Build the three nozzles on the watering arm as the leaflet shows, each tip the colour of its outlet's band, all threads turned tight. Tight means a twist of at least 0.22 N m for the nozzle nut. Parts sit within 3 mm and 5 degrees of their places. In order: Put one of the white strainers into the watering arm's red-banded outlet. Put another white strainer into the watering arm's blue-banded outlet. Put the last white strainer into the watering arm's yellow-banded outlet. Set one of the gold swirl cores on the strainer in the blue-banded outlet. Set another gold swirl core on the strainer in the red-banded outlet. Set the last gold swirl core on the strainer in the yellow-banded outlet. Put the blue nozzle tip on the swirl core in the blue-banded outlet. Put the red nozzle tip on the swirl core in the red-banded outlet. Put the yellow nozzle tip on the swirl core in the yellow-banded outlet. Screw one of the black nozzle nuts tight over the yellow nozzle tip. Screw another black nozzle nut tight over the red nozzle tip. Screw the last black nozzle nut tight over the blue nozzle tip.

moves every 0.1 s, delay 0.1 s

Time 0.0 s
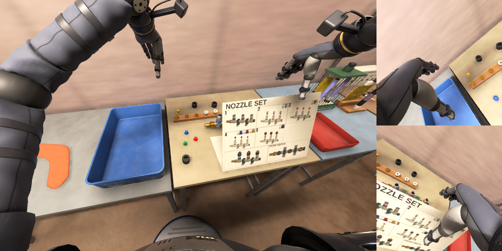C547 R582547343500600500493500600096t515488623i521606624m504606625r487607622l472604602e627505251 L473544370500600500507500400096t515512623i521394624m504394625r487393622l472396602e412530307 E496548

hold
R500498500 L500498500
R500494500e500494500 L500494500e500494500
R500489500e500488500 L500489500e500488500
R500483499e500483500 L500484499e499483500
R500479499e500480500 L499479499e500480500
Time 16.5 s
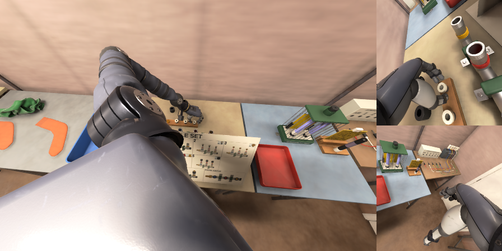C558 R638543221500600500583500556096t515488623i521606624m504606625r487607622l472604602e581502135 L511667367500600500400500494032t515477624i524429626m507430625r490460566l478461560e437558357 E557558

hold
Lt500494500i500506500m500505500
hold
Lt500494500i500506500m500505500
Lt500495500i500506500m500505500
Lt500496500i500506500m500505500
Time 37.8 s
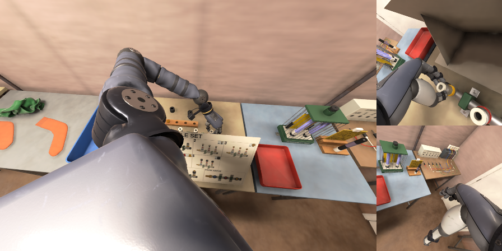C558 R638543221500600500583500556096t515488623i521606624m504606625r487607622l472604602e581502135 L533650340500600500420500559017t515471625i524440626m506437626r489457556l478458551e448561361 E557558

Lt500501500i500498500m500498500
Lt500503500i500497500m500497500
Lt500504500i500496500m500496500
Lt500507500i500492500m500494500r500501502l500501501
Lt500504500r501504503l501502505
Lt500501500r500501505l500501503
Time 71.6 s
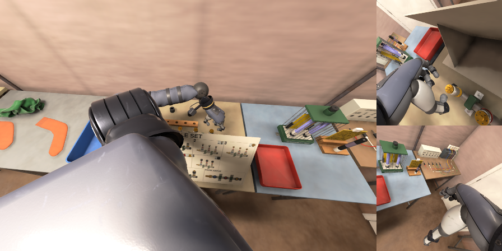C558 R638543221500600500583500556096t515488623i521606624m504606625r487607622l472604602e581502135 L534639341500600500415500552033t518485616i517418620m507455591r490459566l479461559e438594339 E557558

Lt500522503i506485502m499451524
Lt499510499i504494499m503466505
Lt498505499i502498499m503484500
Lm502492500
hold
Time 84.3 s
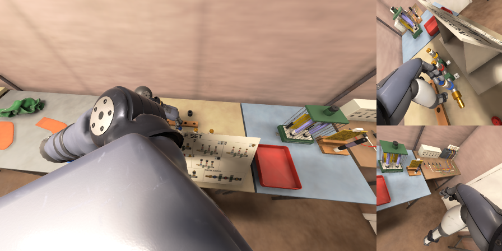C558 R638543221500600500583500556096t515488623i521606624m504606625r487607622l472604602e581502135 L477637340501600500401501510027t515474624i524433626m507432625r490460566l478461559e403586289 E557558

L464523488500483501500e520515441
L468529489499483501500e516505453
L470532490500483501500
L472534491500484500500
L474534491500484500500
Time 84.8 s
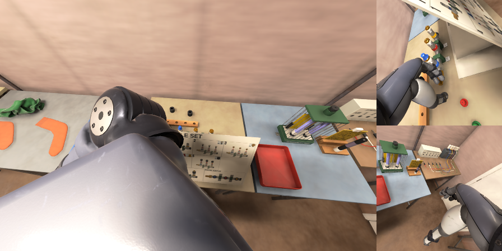C558 R638543221500600500583500556096t515488623i521606624m504606625r487607622l472604602e581502135 L458651333500600500402500479027t515474624i524433626m507432625r490460566l478461559e412592258 E557558

L481530493500486501500
L489525496500490501500
L495517499500494500500e504501496
L498507500500497500500e499498499
hold
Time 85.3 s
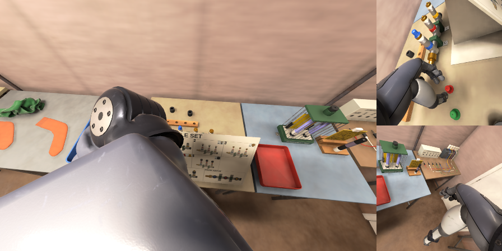C558 R638543221500600500583500556096t515488623i521606624m504606625r487607622l472604602e581502135 L451664331500600500408500460027t515474624i524433626m507432625r490460566l478461559e418594250 E557558

hold
hold
L502506501
L504513503
L503517503
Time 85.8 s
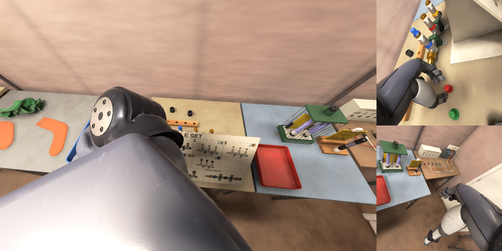C557 R638543221500600500583500556096t515488623i521606624m504606625r487607622l472604602e581502136 L452667332500600500408500460027t515474624i524433626m507432625r490460566l478461559e419595251 E557558

L501517501
L501513500
L501508500
hold
hold
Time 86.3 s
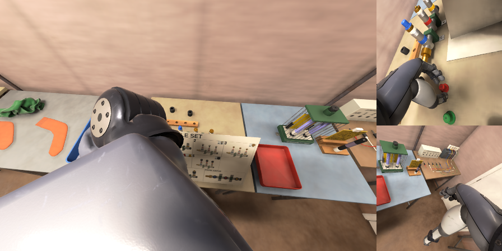C558 R638543221500600500583500556096t515488623i521606624m504606625r487607622l472604602e581502135 L452673332500600500408500460027t515474624i524433626m507432625r490460566l478461559e420598252 E557558

hold
Lt500495500i500506500m500506500
hold
Lt500495500i499506500m500506500
Lt500496500i499506500m500506500
Lt500496500i500506500m500506500
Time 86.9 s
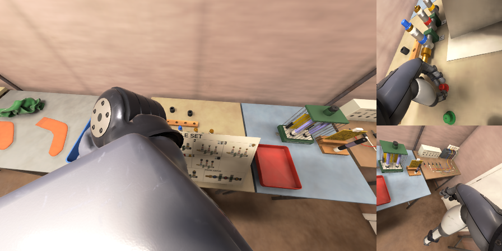C558 R638543221500600500583500556096t515488623i521606624m504606625r487607622l472604602e581502135 L452673332500600500408500460015t515469624i524439626m507439626r490460566l478461559e420598252 E557558

Lt500495500i500506500m500506500
Lt500498499i500502499m500501499
Lt501494498i499503498m499502498r500500499l501500499
Lt501491497i499503498m499503498r500500497l501500497
hold
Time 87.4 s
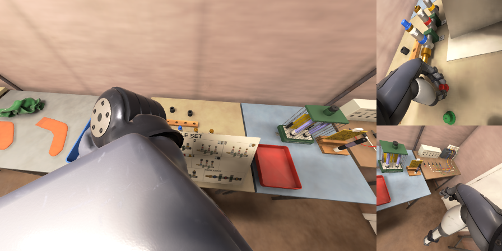C558 R638543221500600500583500556096t515488623i521606624m504606625r487607622l472604602e581502135 L452672332500600500408500460009t515467624i524443625m506443625r490460565l479461559e420598252 E557558

L500498500i499504499r500500497l501500497
L500495500r500500497
L500488500500502500500i499505499l500500498
L502479500500505500500t500493498r500500497l500499498
L508469502500509500500
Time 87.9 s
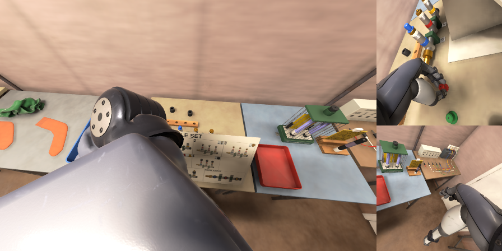C558 R638543221500600500583500556096t515488623i521606624m504606625r487607622l472604602e581502135 L452669332500600500408500462009t515467624i524443626m506443625r490460561l479461555e419597252 E557558

L517461503500514500500
L524457504500518500500r500499499l500499499
L529456505500519500500
L533458506500519499500e488500534
L537462506499519499500r500499499e500514538
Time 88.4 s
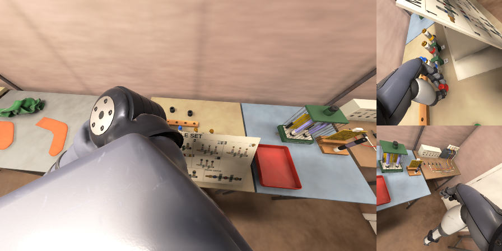C558 R638543221500600500583500556096t515488623i521606624m504606625r487607622l472604602e581502135 L464647334500600500400500490009t515467624i524443626m506443625r490459559l478459553e410591261 E557558

L542469507499518500500e505519546
L547479508500518500500e506516555
L551489509500519500500e510514562
L553495510500519500500e515511567
L552498509500518499500e518504568
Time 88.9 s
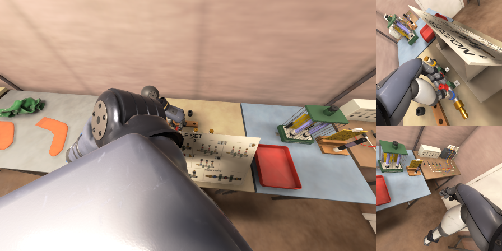C558 R638543221500600500583500556096t515488623i521606624m504606625r487607622l472604602e581502135 L489635338500600500403500525009t515467624i524443626m506443625r490458558l478459553e412598288 E557558

L550500508499518499500e524503563
L542503507499515499500
L531507505500511499500
L518508502500507499500
L507504500
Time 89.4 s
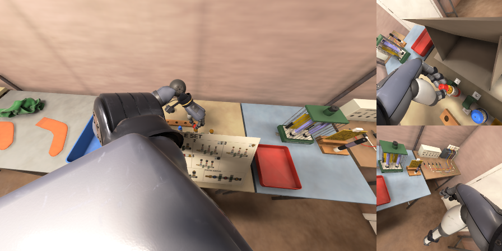C558 R638544221500600500583500556096t515488623i521606624m504606625r487607622l472604602e581502135 L510637341500600500414500551009t515467624i524443626m506443625r490458558l478459553e423601317 E557558

hold
hold
hold
L500505501
L500510501
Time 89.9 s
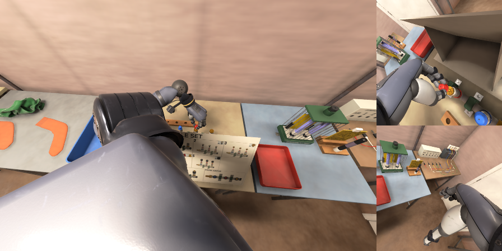C558 R638543221500600500583500556096t515488623i521606624m504606625r487607622l472604602e581502135 L511637342500600500414501552009t515467624i524443626m506443625r490458558l478459553e425601319 E557558

L499511500
L499510500
L500508500
L500506500
L500505500
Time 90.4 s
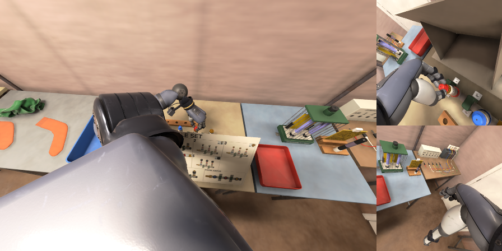C558 R638543221500600500583500556096t515488623i521606624m504606625r487607622l472604602e581502135 L511643342500600499414501552009t515467624i524443626m506443625r490458558l478459553e426602317 E557558

L500504500
L500502500
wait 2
Lt501497499i499503499m500502499
Lt501500500i500499500m500501500
Lt500501500i500498500m500498500
Lt500502500i500497500m500497500
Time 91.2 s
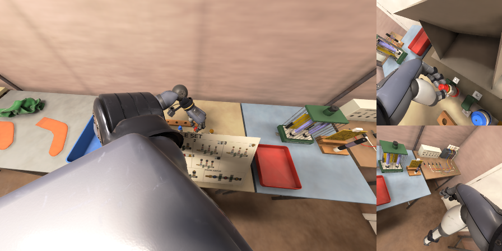C558 R638543221500600500583500556096t515488623i521606624m504606625r487607622l472604602e581502135 L511644342500600499414501552010t515468624i524443626m506443625r490458558l478459553e426602317 E557558

Lt500504500i500496500m500495500
Lt500507500i500491500m500491500r500500502l500500502
Lt500504500r500501504
Lr500501504l501503503
Lr500500503l501502503
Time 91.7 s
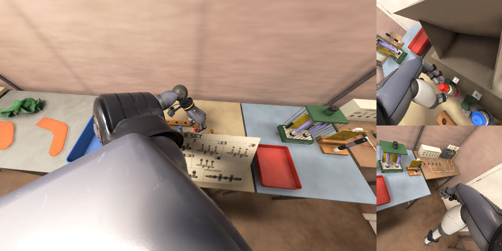C558 R638543221500600500583500556096t515488623i521606624m504606625r487607622l472604602e581502135 L511644342500600499414501552026t515474624i524433626m506433625r490459561l479460555e426602317 E557558

Lr500500503l500501504
hold
Lr500500502l500500502
L499494500r500500502
L498483501500499500500
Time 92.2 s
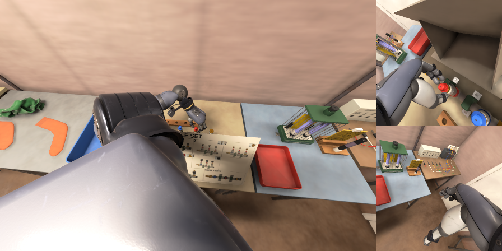C558 R638543221500600500583500556096t515488623i521606624m504606625r487607622l472604602e581502135 L511644342500600499414501552026t515474624i524432626m506432625r490459565l478461559e426602317 E557558

L489480507500495500500
L474485517500489500500
L463492525500485500500e482494480
L458497528500484500500e484496477
L456501529500484501500e486496479
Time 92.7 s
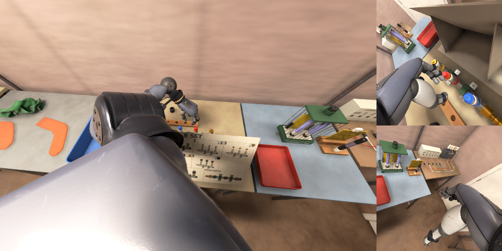C558 R638543221500600500583500556096t515488623i521606624m504606625r487607622l472604602e581502135 L499637350501600500407501536026t515474624i524432626m506432625r490459566l479461559e420599313 E557558

L457503529500484501500
L458507529500484500500
L458511529501483500500
L459516528501483501500
L460519527500484501500
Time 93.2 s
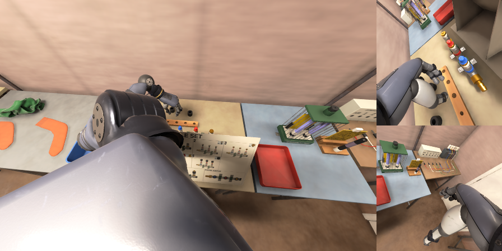C558 R638543221500600500583500556096t515488623i521606624m504606625r487607622l472604602e581502135 L476640365501600500400501506026t515474624i524432626m506432625r490459566l479461559e414598302 E557558

L460521527500484501500
L461521527501483501500
L461521527501483501500
L461521526500484500500
L463521525500484500500
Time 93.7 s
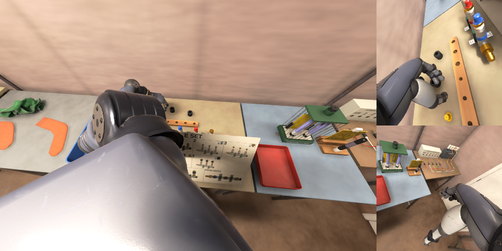C558 R638543221500600500583500556096t515488623i521606624m504606625r487607622l472604602e581502135 L454651380500600500403500475026t515474624i524432626m506432625r490459566l479461559e415599300 E557558

L466523523501485501500
L473523518501487501500
L483521512500490501500
L493515506500494501500
L498506502
